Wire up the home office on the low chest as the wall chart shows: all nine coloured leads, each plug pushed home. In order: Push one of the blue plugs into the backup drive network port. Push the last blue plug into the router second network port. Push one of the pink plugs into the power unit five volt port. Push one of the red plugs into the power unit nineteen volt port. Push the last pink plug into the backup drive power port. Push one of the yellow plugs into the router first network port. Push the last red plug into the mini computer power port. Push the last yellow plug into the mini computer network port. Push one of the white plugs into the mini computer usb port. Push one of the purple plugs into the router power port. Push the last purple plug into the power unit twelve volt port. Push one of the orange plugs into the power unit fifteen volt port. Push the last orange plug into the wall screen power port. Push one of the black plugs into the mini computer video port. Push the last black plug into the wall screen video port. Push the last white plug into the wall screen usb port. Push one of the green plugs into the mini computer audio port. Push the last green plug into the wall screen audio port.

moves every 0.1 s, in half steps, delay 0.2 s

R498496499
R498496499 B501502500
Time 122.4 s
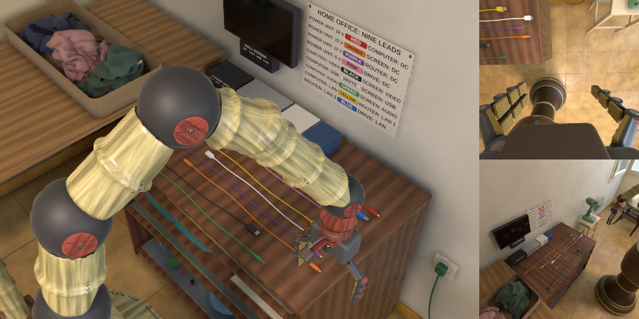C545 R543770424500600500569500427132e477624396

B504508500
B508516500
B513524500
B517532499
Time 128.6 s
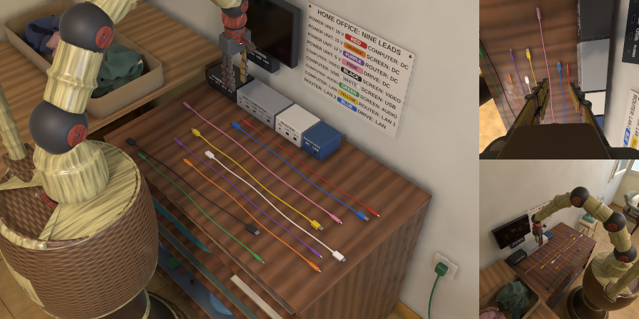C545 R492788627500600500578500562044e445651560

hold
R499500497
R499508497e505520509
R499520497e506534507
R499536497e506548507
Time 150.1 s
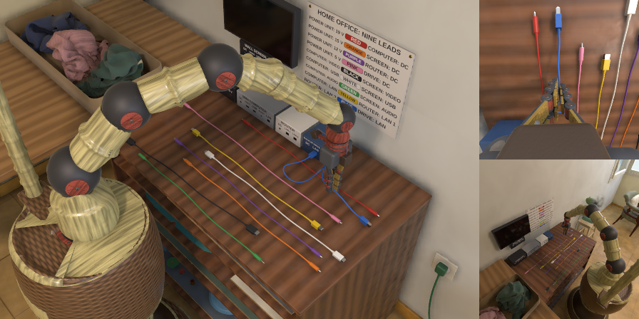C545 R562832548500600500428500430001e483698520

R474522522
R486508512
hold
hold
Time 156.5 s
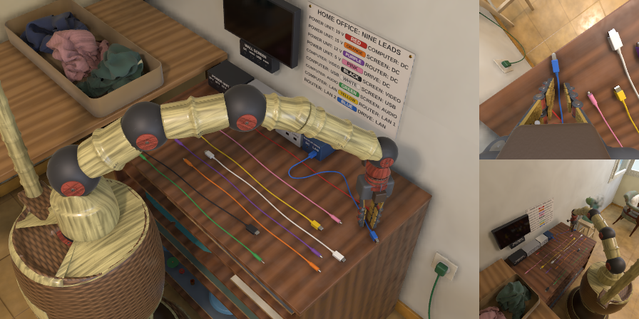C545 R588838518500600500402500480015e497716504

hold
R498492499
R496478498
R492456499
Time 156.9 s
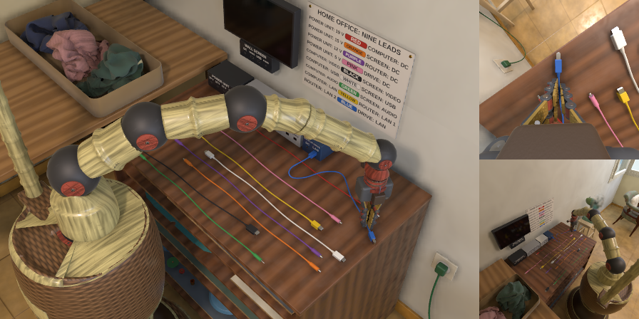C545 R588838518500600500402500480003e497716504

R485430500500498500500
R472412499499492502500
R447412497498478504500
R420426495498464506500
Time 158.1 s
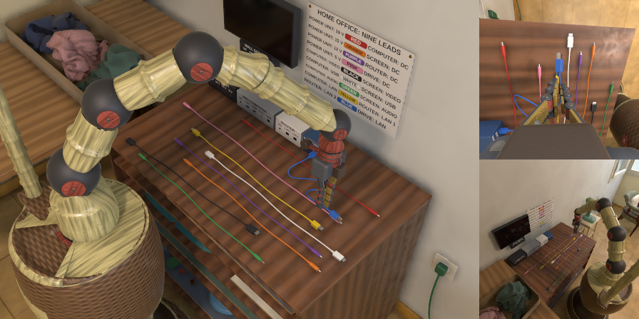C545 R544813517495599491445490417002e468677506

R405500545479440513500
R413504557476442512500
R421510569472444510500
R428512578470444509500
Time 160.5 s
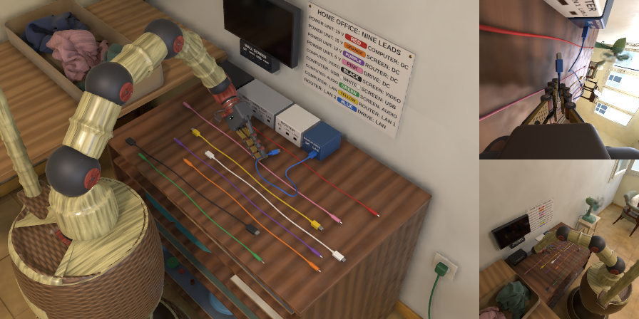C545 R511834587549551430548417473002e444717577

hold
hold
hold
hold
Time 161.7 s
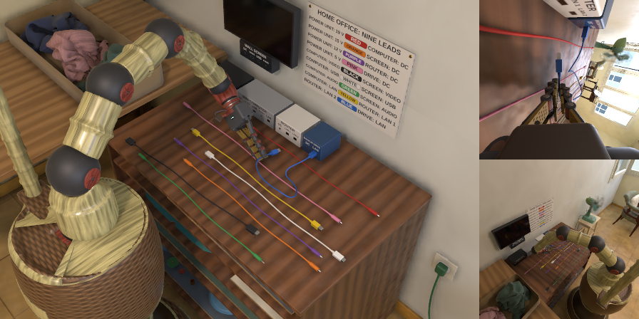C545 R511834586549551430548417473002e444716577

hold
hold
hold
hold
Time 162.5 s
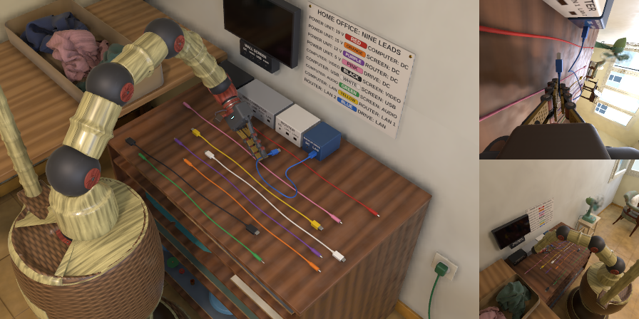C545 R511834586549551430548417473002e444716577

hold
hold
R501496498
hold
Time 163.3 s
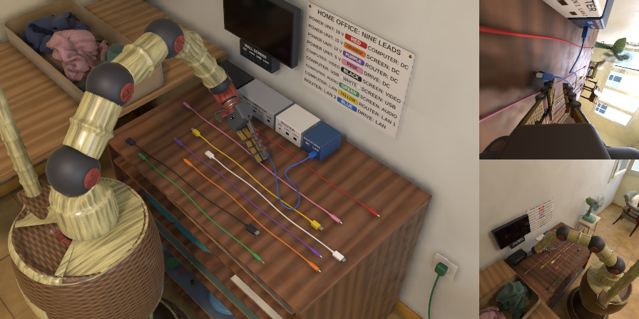C545 R511834586549551430548417473016e444717577

R493488506
R490480513504500502528
R492476514512502507500
R498476510524506514500
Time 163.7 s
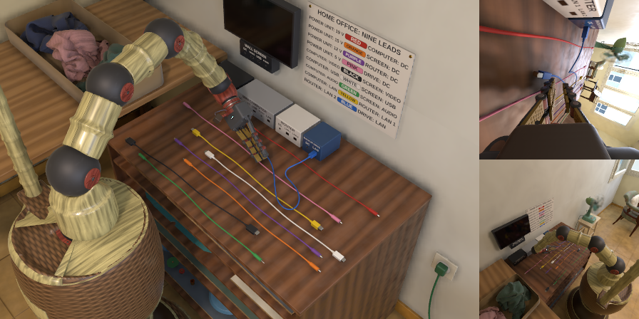C545 R510833588549552430549417472016e443715577

R507474503537508520500
R513472501548510526500
R515472500552508530500
R517476501556508532500
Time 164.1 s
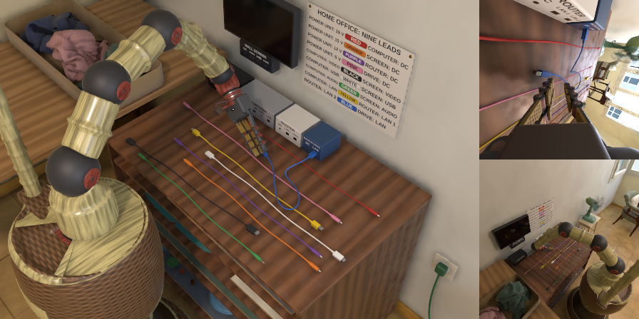C545 R510829590541568440555429456030e445701569

R520486500557506535500
R523498497554504536500
R526506496551504534500
R524510495544502529500
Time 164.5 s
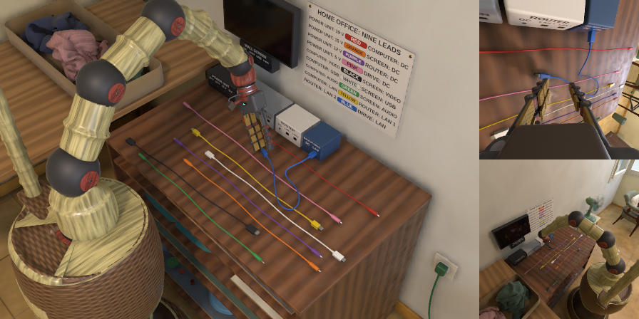C545 R514826590520593470565464433044e452687552

R520504498535502521500
R512502496524500514500
R505498498514500508500
hold
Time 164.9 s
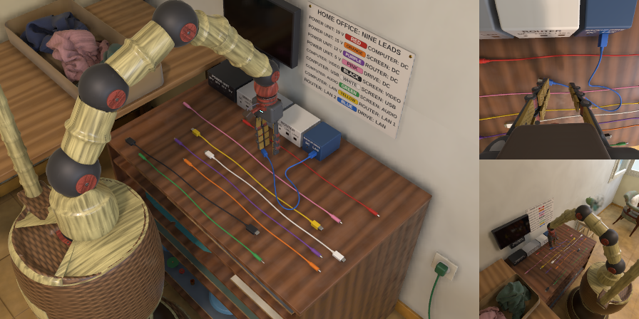C545 R519827590503600496567495426044e459685543

hold
hold
hold
hold
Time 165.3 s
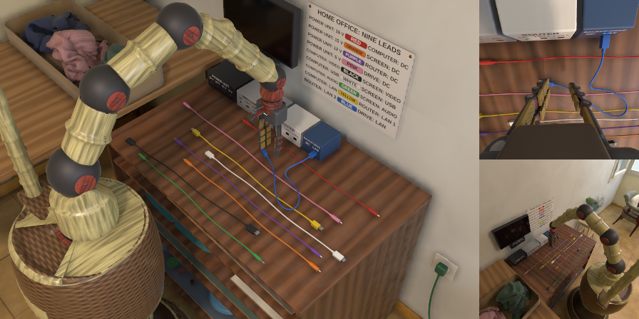C545 R519828590501600500567500426044e460685542

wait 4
R498498499500492500500
R496500498500480500500
R496502500500466500500
R495502502500456500500
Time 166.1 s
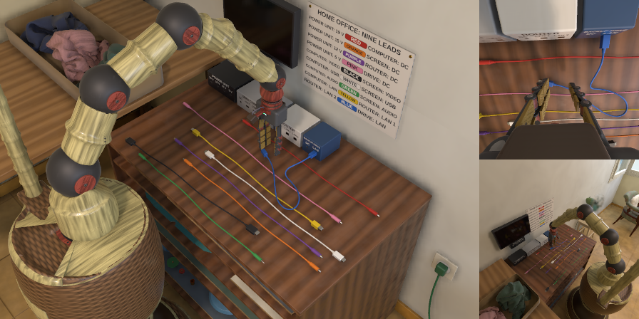C545 R519828590501600500570500429044e460685542

R495502502499448502500
R493502501499444502500
R493502501502442501500
R492502503502440501500
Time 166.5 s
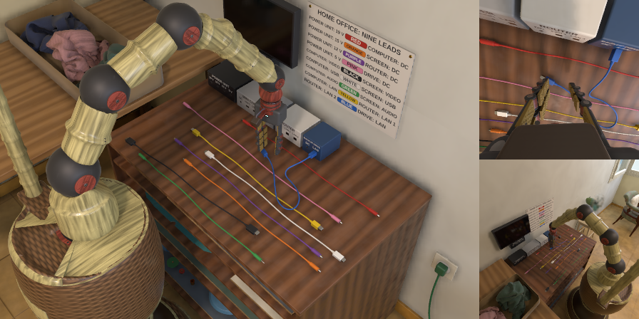C545 R518829590500600500589500455044e460686543

R492502503500440500500
R494502504500442500500
R495504502500442500500
R493504501502442501500
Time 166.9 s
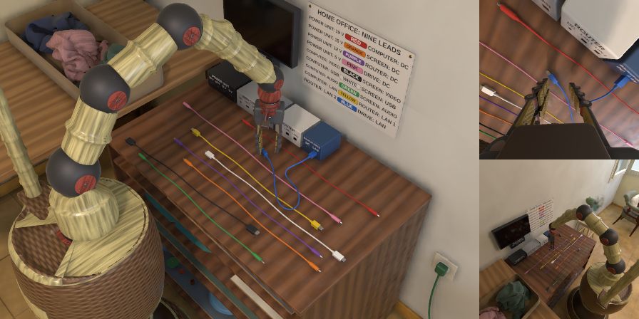C545 R517830591500600500600500500044e460686543

R493502501500446500500
R496500500500454500500
R496500500500464500500
R496500498500476500500
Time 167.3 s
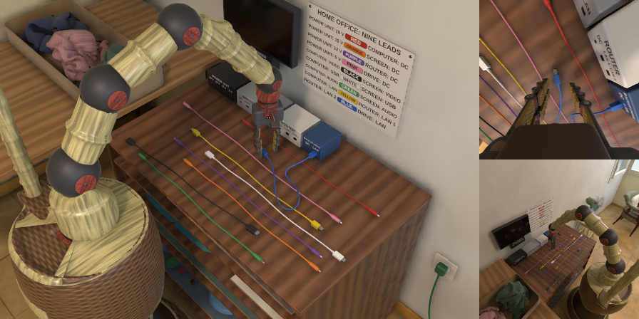C545 R516831592500600500594500534044e459687544

R498498499500488500500
hold
hold
R499498497
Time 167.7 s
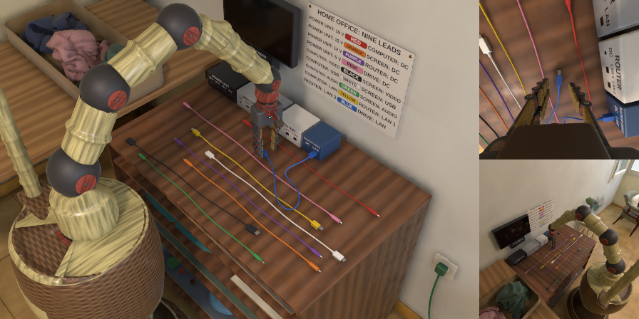C545 R515832592500600500588500548044e459687544

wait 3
R496498488502504501508
R491498475502510501500
R486500460500518500500
R484500454500522500500
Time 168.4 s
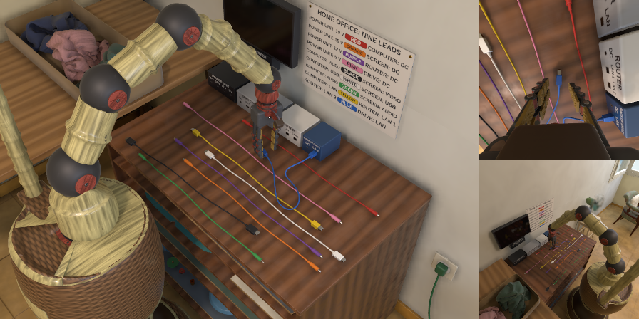C545 R514832590499600500589500545044e459686543

R484504456500520500500
R487504464500516500500
R491512479500510500500
R498516490
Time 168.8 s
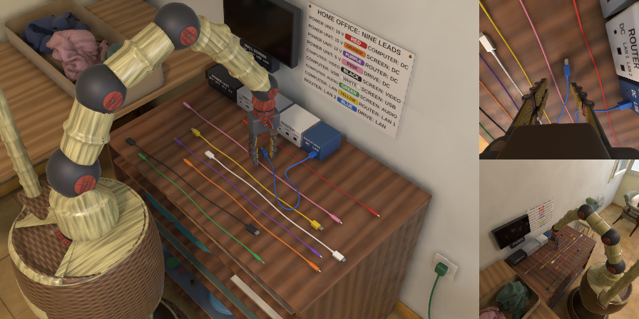C545 R512833582500600500595500532052e458684539

R499516497
R500510500
hold
hold
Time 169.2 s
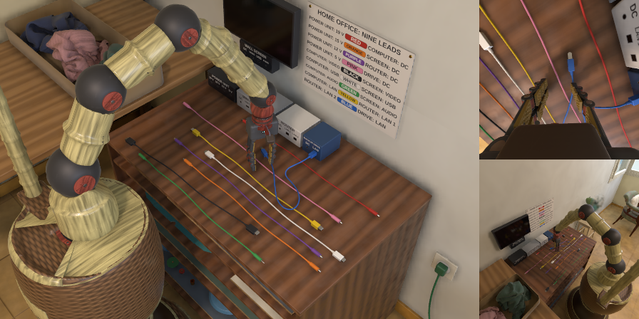C545 R511836581500600500595500530052e460685540

hold
hold
hold
R499498497
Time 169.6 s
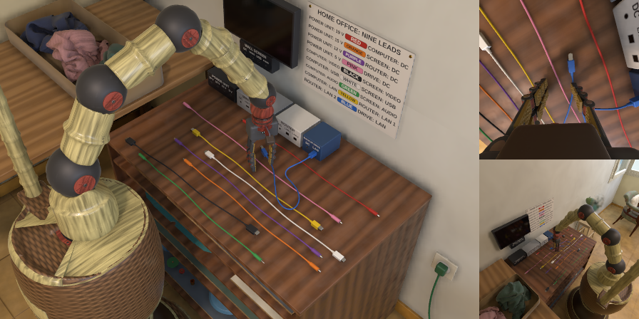C545 R511837581500600500595500530052e460685540

R499500497
R501500498
R504500500
R506500500
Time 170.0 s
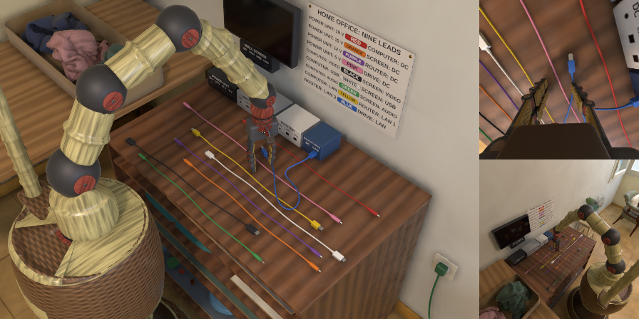C545 R511837581500600500595500530052e460686540

R506498500
R504498500
R504498500
hold
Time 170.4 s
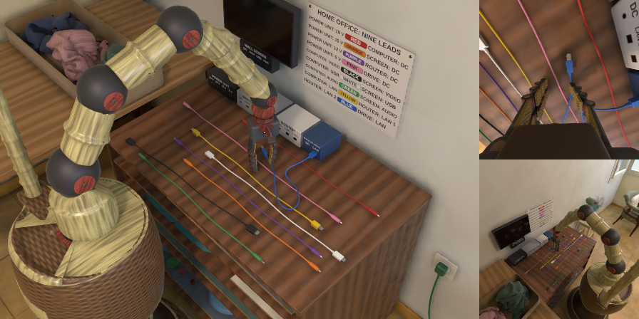C545 R512837581500600500595500531052e460686540

hold
hold
hold
hold
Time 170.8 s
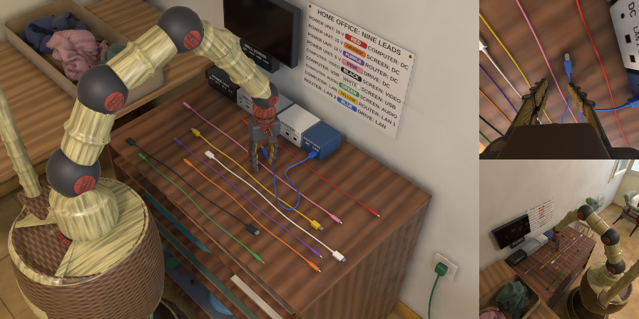C545 R513837582500600500595500531052e461686540

R494498498
R491498496
R487498495
R485498494
R485498494
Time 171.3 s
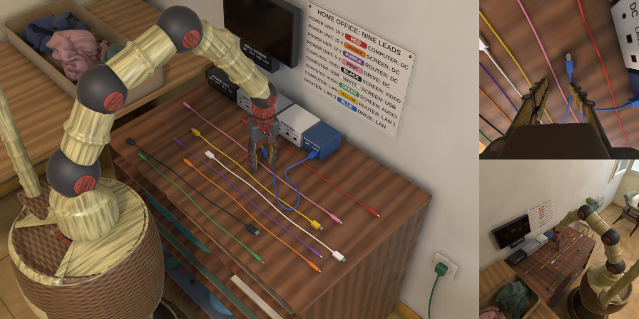C545 R512837581500600500595500530052e460686540

R487500495
R492500494
hold
hold
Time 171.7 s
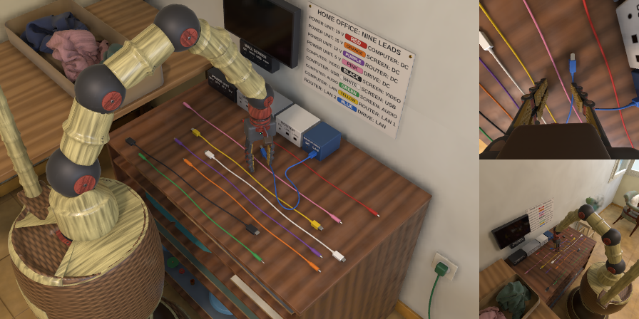C545 R510837581500600501595500530053e459685540

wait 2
R498486495
R501474492499502502463
R512474481500506500500
R518486466500510500500
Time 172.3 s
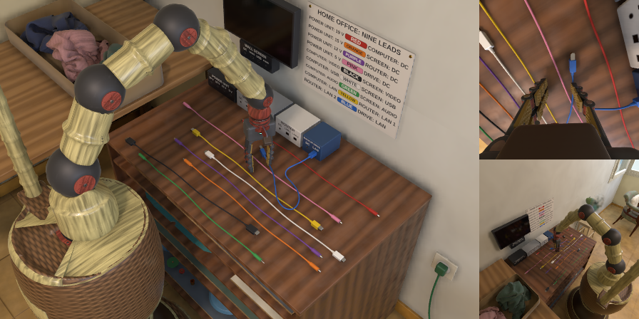C545 R509836580500600500595500530052e458683539

R530496450500516500500
R540496436500520500500
R542498431500522500500
R538498436500520500500
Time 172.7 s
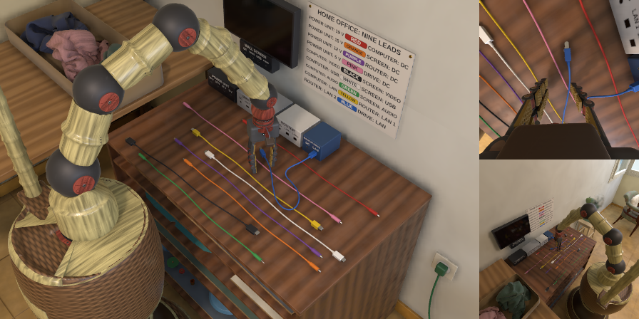C545 R515833571500600500598500520041e461682533

R529498451500514500500
R518498466498510499500
R508498482
hold
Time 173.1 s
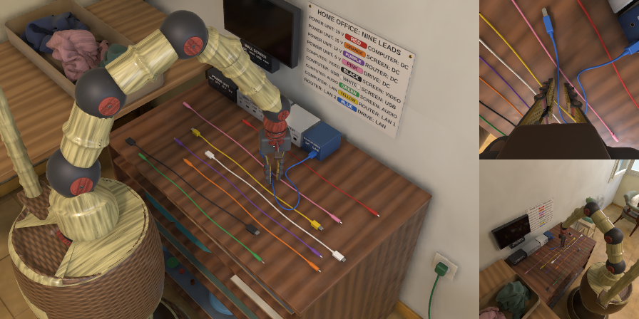C545 R522834560499600501600501509016e464683528

hold
hold
hold
hold
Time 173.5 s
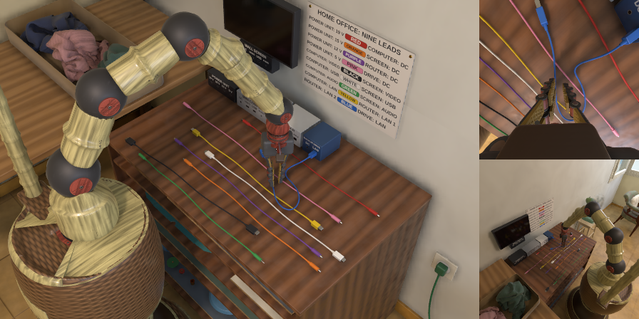C545 R522834560500600500600500508016e465683527

hold
R497496501
hold
hold
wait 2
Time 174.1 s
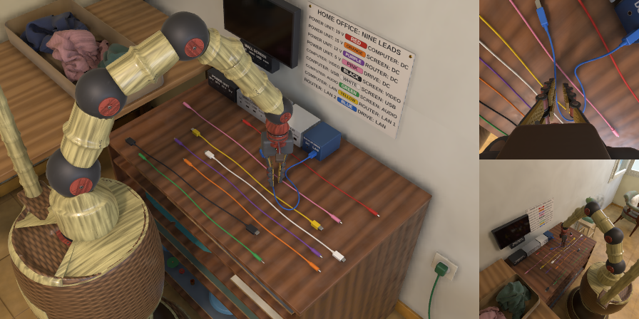C545 R522834560500600500600500508016e464683528

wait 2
R491504507500498500500
R486512514501496498500
R486520512
R494518504500500500484
R498510499500500500500
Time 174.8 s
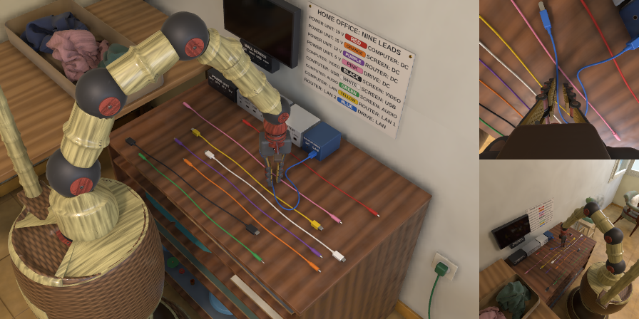C545 R520836562500600500599500510016e464684529

hold
hold
R498498499
hold
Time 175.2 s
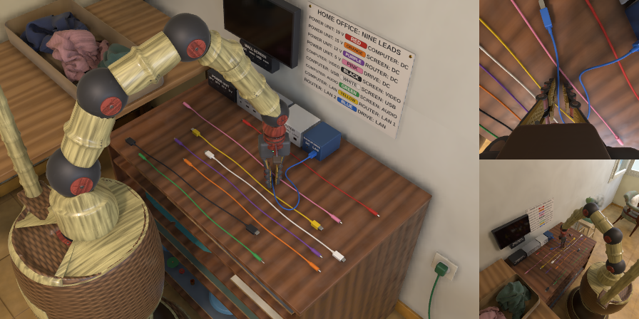C545 R520838562500600500599500510011e465685530

hold
hold
hold
hold
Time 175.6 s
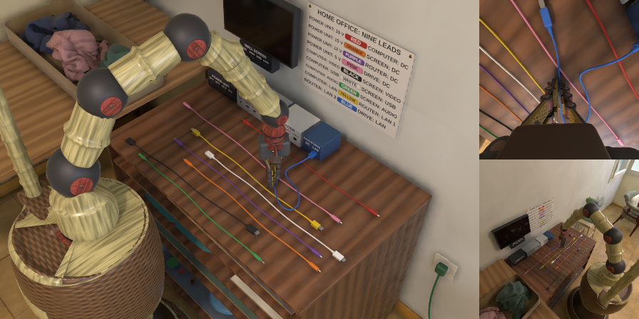C545 R520838562500600500599500510002e465685530

R498496499501500498500
R498490499502500490500
R496486498501500481500
R494484498502500470500
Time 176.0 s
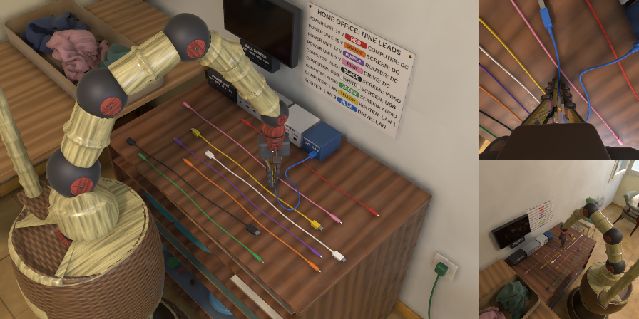C545 R520837562504600501599496510002e464684530

R494482498504500465500
R496482498505500463500
R496488500504500465500
R495494502502500468500
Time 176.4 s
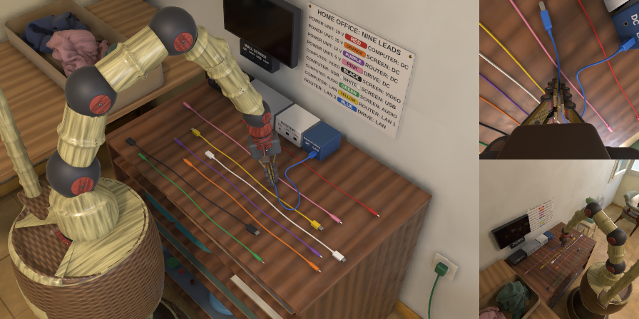C545 R519835562527596503596472510002e455679528

R496496500504500469500
R496496498504500469500
R497496497505500467500
R496496498503500467500
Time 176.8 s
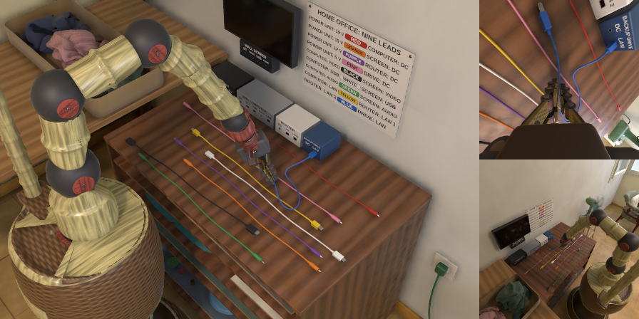C545 R518835562544590505589455509002e438688522

R497496497503500467500e442556474
R497498497503500467500
R501500498505500463500
R500500500504500458500
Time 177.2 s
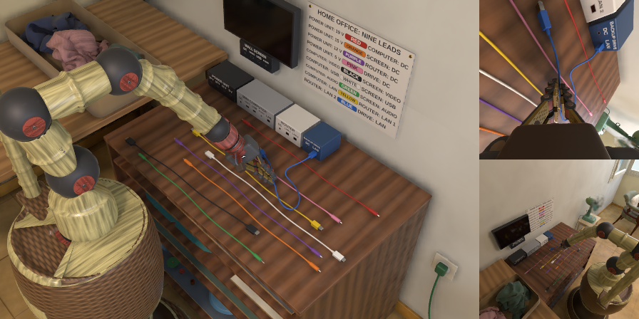C545 R518835562565576507575434508002e426698516

R497500501505500457500
R497498501507500453500e519544549
R496500500507500453500
R496500500506498459500
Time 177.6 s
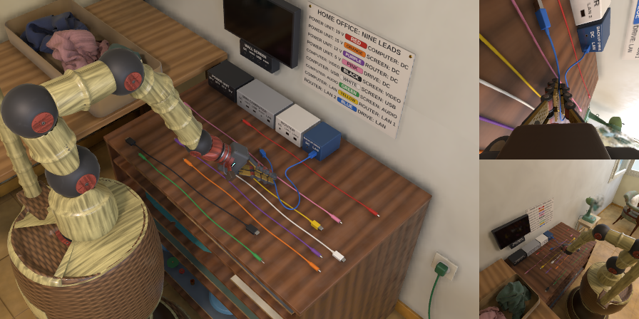C545 R517835562582556508556417506002e427703523

R496498498503500471500
R498496495502500486500
hold
R502496496
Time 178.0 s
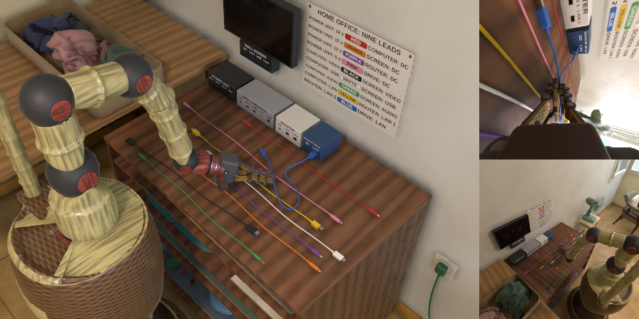C545 R517836562592538510538407504002e430711529

hold
hold
Re513500516
Re513500516
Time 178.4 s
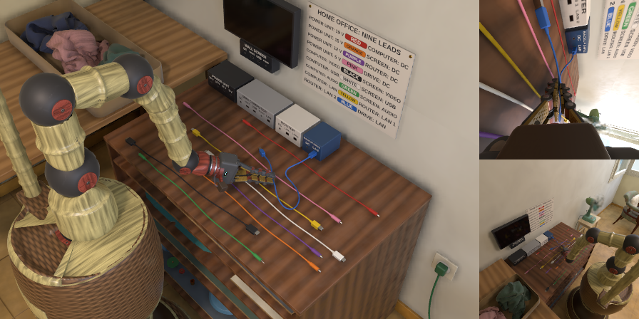C545 R517836562592538510537407504002e430711529

hold
hold
hold
hold
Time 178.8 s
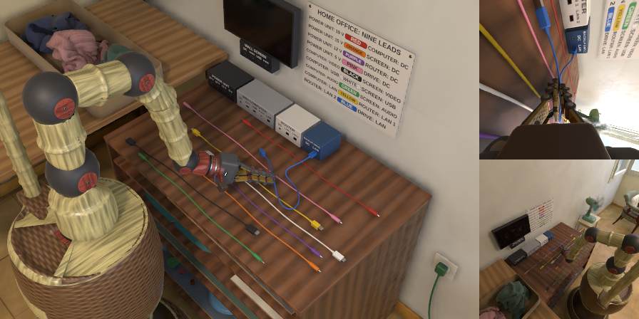C545 R517836562592538510537407504002e431711530

R502498496
hold
hold
hold
hold
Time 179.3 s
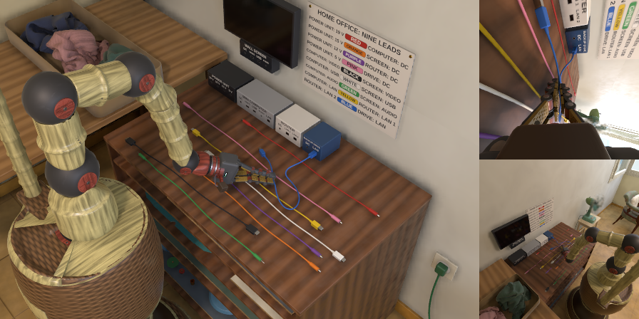C545 R517836562592538510537407504002e431711530

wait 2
R500482500501500498500
R498464504500500496500
R495446511500500494500
R495438517501500492500
R494438526502500490500
